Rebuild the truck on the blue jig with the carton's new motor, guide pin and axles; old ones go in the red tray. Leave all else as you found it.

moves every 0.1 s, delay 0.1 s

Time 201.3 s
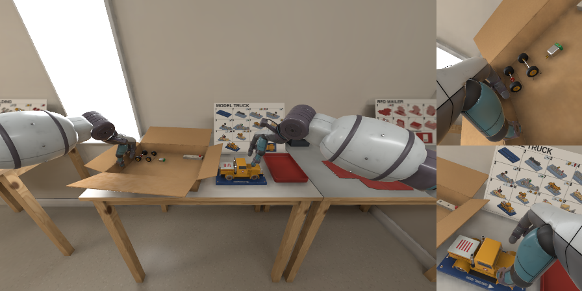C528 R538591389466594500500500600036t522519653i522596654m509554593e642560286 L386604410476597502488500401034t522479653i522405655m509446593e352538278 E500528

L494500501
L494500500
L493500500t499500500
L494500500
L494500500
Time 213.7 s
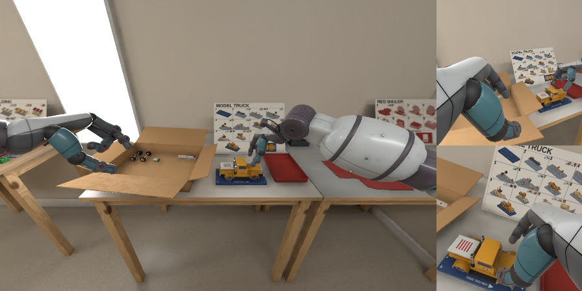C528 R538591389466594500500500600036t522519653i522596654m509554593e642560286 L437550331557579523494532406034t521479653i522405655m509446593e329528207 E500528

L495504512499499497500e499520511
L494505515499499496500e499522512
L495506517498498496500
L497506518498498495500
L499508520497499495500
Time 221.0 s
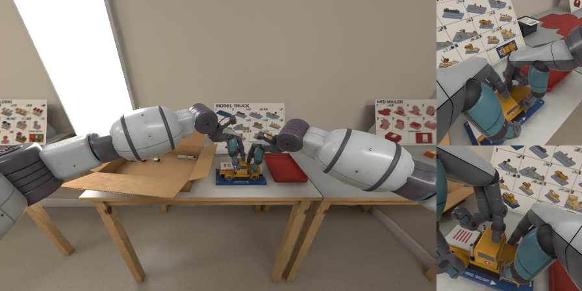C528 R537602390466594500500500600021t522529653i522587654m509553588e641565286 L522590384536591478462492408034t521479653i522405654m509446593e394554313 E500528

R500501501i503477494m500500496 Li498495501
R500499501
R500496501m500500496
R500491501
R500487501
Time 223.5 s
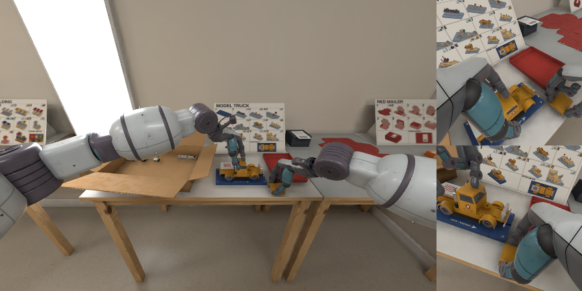C528 R559612368466594500500500600022t521529653i523587654m509556579e660563260 L522589384536591478462492408034t521479653i521405654m509446593e394554313 E500528

hold
Rt502518496i502483496
R500501501t501506499i501494499
Rt500499500i500501500
hold
Rt500499500 Li499496501
R500500501i500501500
R500495501t500497500i500502500
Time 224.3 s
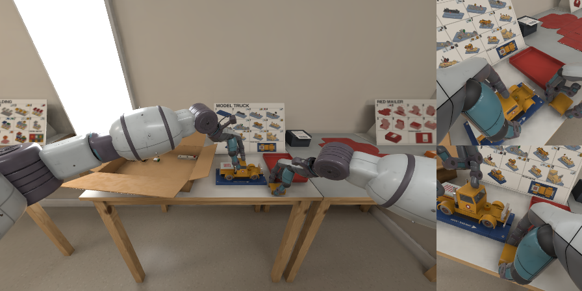C528 R559612368466594500500500600025t521527653i522589655m509556579e660563260 L522589384536591478462492408034t521479653i521405654m509446593e394554313 E500528

R500487501t500493500i499507500m500499504
R501473501t500489500i499510500m500498508
R500461501t500488500i499512500m500498509
R497455501500500499500t500489500i500511500m500500508 Li498495500
R491457502502501497500t500489500i500511500m500501506e496485512
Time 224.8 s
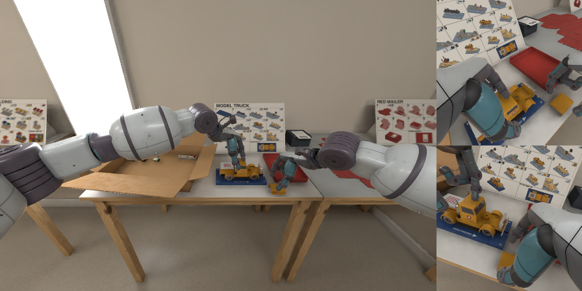C528 R559601368466594500500500600039t521517653i521599655m509553586e660560260 L522589384536591478462492408034t521479653i522405655m509446593e394554313 E500528

R482469504505501494500t500489500i500511500m500501504
R474484506507502491500t500489500i500511500m500500503
R467501507508502489500t500489500i500511500
R466512507509502489500t500488500i500511500
R475524505507502491500t500489500i500510499
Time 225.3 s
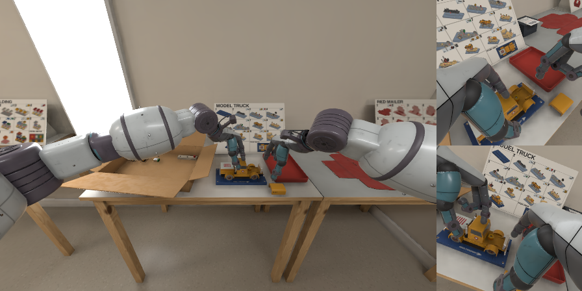C528 R549588370477597510502490599065t521501653i521617655m509554593e654557271 L522589384536591478462492408034t521479653i521405655m509446593e394554313 E500528

R486531503504501495500t500489498i500509498e490512511
R495528502
R499521501t500497499
R500511500 Li499495500
R500504501
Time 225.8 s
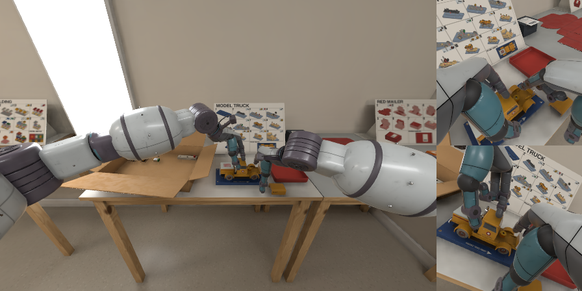C528 R542600372486597517502483599085t521487652i521630653m509554593e649563277 L522589384536591478462492408034t521479653i521405655m509446593e394554313 E500528

hold
hold
R497506500500500499500
R493512499
R490516501
R491516504
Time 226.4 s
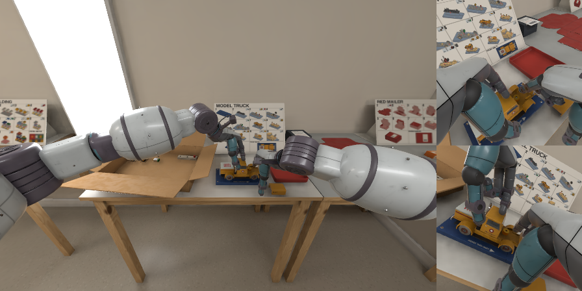C528 R541602371486598517502483598085t521486652i521630653m509554593e648565278 L522589384536591478462492408034t521479653i522405654m509446593e394554313 E500528

R494510505
R496506505499500500500i502499501 Li498495501
R496505505i502497501
R495505505i503496502 Li499496501
R494505503
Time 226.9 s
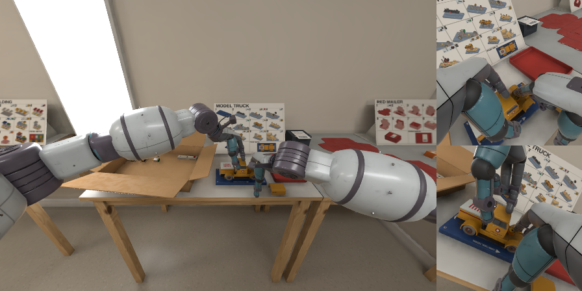C528 R538606373487597519503482598087t521486652i520633651m509554593e646567281 L522589384536591478462492408034t521479653i521404655m509446593e394554314 E500528

R493504502i503495502e496497506 Li499496500
R495498504i503493503
R497492504i502492503
R503493490
R509498477i500498501
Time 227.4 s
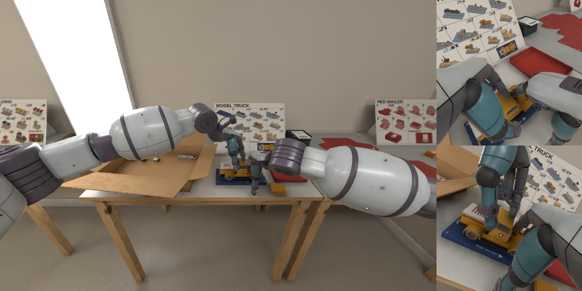C528 R536604375487597518503482598085t521486652i523628653m509554593e644566283 L522589384536591478462492408034t521479653i522405655m509446593e394553313 E500528

R509507483i499502499
R504512499i498503499
R502511509
R503506510i499504499 Li499497500
R503507511i500505498
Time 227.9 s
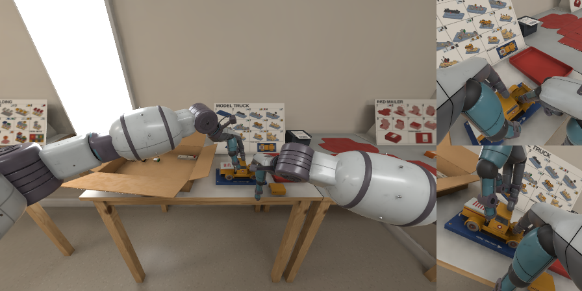C528 R538606370486597518502482598083t521486652i521625654m509554593e647567279 L522589384536591478462492408034t521479653i521404655m509446593e394554314 E500528

R501507513i500507498e495499506
R497507512i500507498e494498508
R493505510i502505499e493499509 Li499498500
R490503505i503501500
R490500503
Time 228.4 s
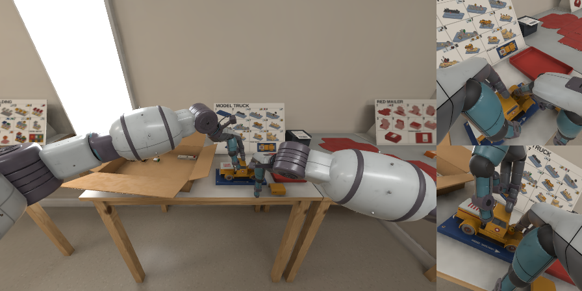C528 R538607374487597518503482598087t521486652i519633651m509554593e646567281 L522590384536591478462492408034t521479653i521405654m509446593e394554313 E500528

R493495503i503497502
R497489501i503495502
R504491489i501494502
R509497477i499498501
R508507484e511499487
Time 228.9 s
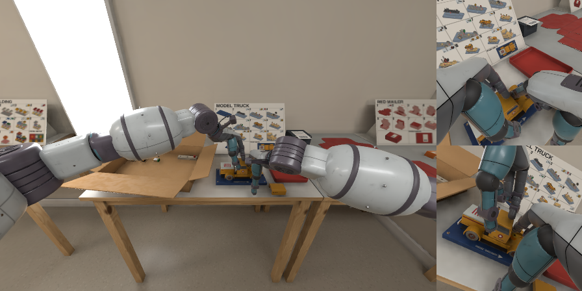C528 R536604373487598517503483599084t521486652i523627654m509554593e645566282 L523590384536591478462492408034t521479653i522405654m509446593e394554313 E500528

R504513499e503501496
R502512509
R503506510
R503506511i500502499
R500507512i500504499 Li499499500
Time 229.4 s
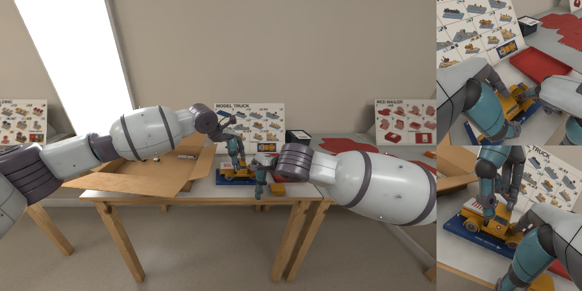C528 R539606370487597519502481598084t521486652i522627654m509554593e648566279 L522589384536591478462492408034t521479653i521403654m509446593e394554314 E500528

R496506511
R492504509i502503499
R490502506i503500500 Li499498501
R490501503i504499501
R492494503i504496502
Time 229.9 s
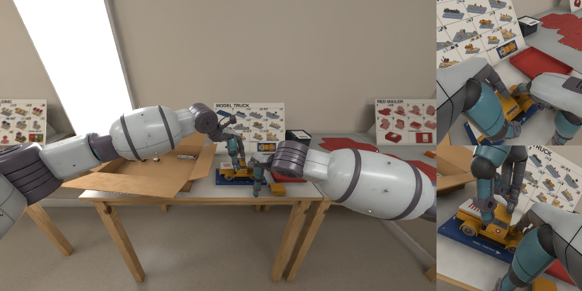C528 R537607374487598518503483598087t521486652i519634651m509554593e645567281 L522589384536591478462492408033t521479653i521405654m509446593e394553313 E500528

R497489501i504494503
R504491488i502494502e507492493
R509498477i499498501e513494485
R508507484i498500500e509500488
R503514499e502505496
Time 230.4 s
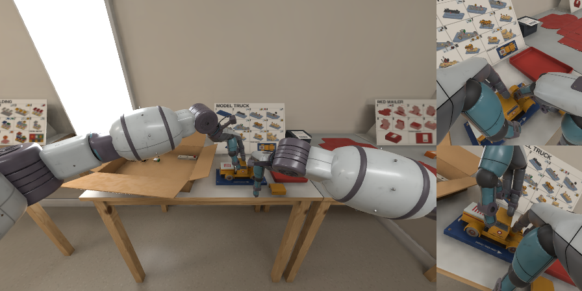C528 R537604370487598517503483598085t521486652i524628653m509554593e647565280 L522590384536591478462492408033t521479653i522405655m509446593e394554313 E500528

R502511509 Li499498500
R503506510
R503507511i500503499
R501507512i500504498
R496506511i501505498
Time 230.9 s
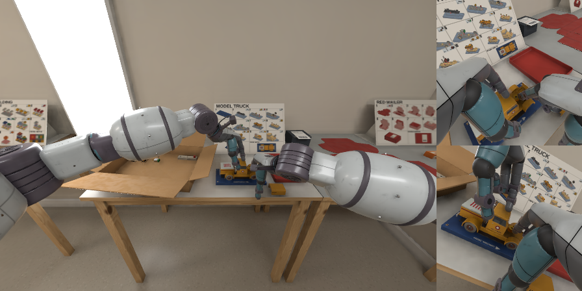C528 R539606371487597519503481598084t521486652i521626654m509554593e647567279 L522590384536591478462492408034t521479653i521404655m509446593e394554314 E500528

R492504509i503504499
R490502506i504505499 Li499498500
R488501503i505505499
R491495503i505501500
R496490501i504498501 Li499497500
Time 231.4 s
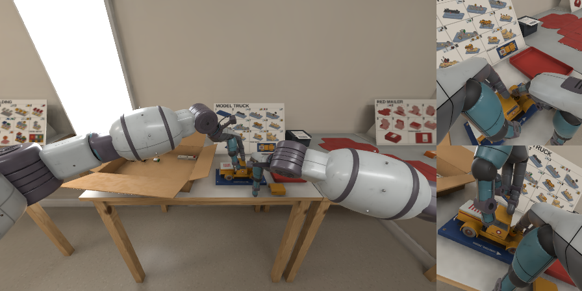C528 R536607375486597518504483598088t521486652i520634651m509554593e644568282 L522590384536591478462492408033t521479653i521405655m509446593e394554313 E500528

R504491488i502498501e507492494
R509498477i499501500e514493485
R508507484i498502499
R503513499
R502512508i499500500
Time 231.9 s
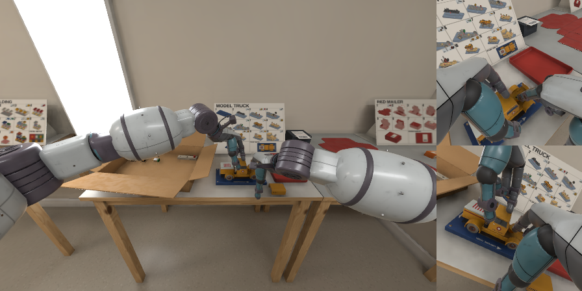C528 R538604369487598518502483598085t521486652i523629653m509554593e647566279 L522590384536591478462492408034t521479653i521404654m509446593e394554314 E500528

R503506510
R503507511
R500507512i500503499
R496506511i501504499 Li499499500
R492503509
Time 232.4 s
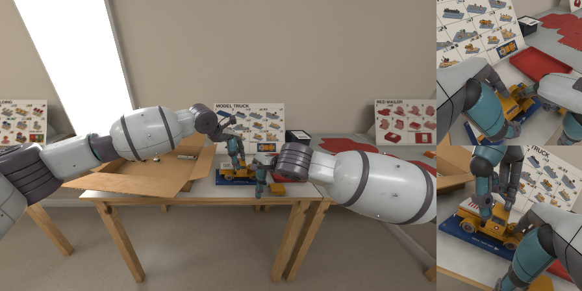C528 R539607372487597519503482598085t521486652i519628653m509554593e647567279 L522590384536591478462492408034t521479653i521404654m509446593e394554314 E500528

R490501505i503502500
R489500503i504500500 Li499498501
R491493503i505498501
R496485503i504495502
R499483503i502496502e499489504
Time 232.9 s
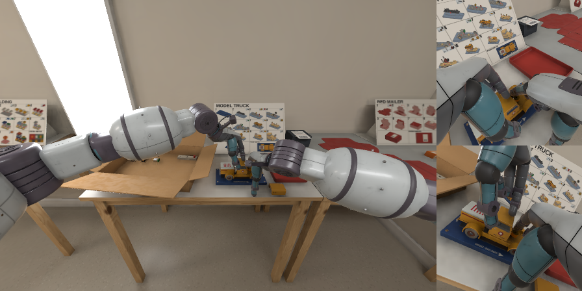C528 R536606375486598517503483598087t521486652i522633651m509554593e644567283 L522590384536591478462492408033t521479653i522405655m509446593e394554313 E500528

R502487501i499498501 Li498497500
R514496494 L500507500
R524503488i498500500
R520504491
R508502497
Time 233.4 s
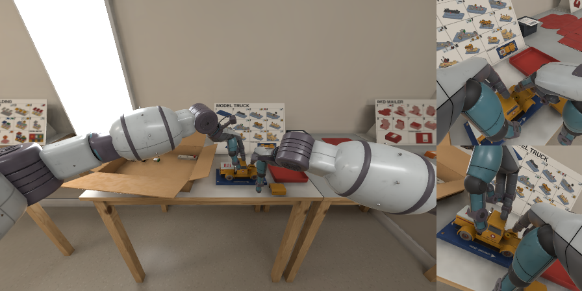C528 R539601373487598517503483599085t521486652i523629653m509554593e648564279 L523590384536591478462492408034t521479653i522405655m509446593e394554313 E500528

R500502501
hold
hold
hold
R492504494
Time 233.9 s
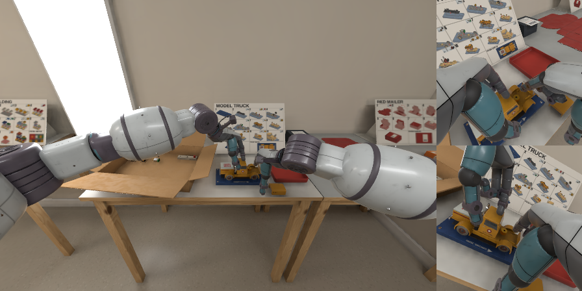C528 R543601371487598517502483599085t521486652i522630653m509554593e649564277 L522590384536591478462492408034t521479653i521405655m509446593e394554313 E500528

R484509488 Li499497500
R487514493e495505505
R495516504
R502512509
R504506509
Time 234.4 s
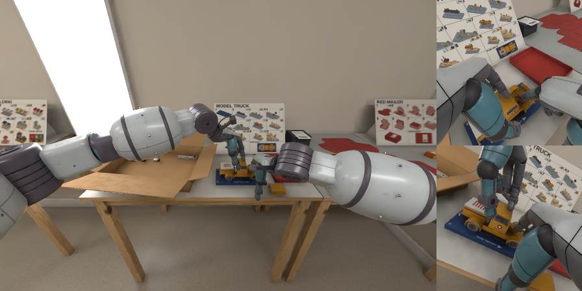C528 R538606370487597518502482598085t521486652i521628653m509554593e647566279 L522590384536591478462492408034t521479653i521404654m509446593e394554314 E500528

R503506511
R499506511
R495505510i502502499
R493503508i504502500
R490501505
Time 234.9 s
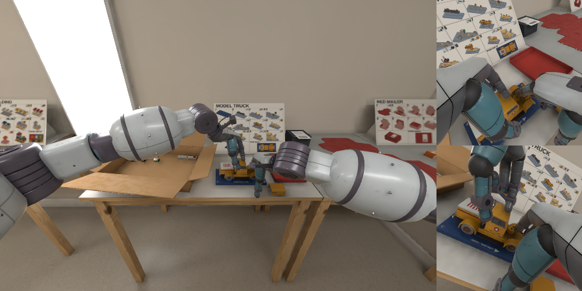C528 R539607374487597518504482598085t521486652i519629652m509554593e646567280 L522590384536591478462492408034t521479653i521405654m509446593e394554313 E500528

R489501502i505501500
R491495502i505498501
R497489501i504495502
R504490488e509490493
R509497477i499498501
